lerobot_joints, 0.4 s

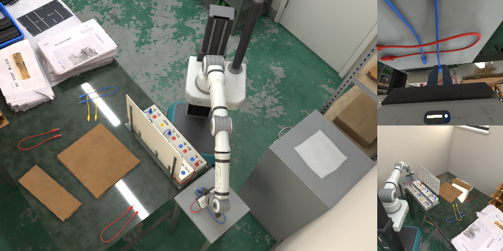R joints -8 78 42 -21 94 -29, 683 5 42, -48 -43 -76, 67 -74 0, 11. Torso joints 506. Base. Camera 1343 -179 1888, -50 4 -87, -9 99 10
{"j1.pos": -8.0, "j2.pos": 78.4, "j3.pos": 42.4, "j4.pos": -21.3, "j5.pos": 93.9, "j6.pos": -29.1, "grip.pos": 10, "t1.pos": 505.7, "forward.pos": 0.0, "left.pos": 0.0, "turn_left.pos": 0.0}

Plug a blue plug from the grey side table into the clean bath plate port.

{"j1.pos": -8.0, "j2.pos": 77.6, "j3.pos": 42.7, "j4.pos": -21.3, "j5.pos": 94.4, "j6.pos": -29.2, "grip.pos": 0, "t1.pos": 505.6, "forward.pos": 0.0, "left.pos": 0.0, "turn_left.pos": 0.0}
